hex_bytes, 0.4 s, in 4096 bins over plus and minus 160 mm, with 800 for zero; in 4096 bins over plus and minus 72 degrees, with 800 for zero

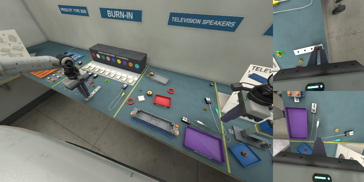R 436 426 200, 0 100 0, 52 0 85, 0. L -346 488 405, 0 100 0, -47 0 -88, 11. Base. Camera 528, 0 74 67, 100 0 0

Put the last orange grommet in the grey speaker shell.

800800800800800800FF8A3D793595800800800F0E800800800
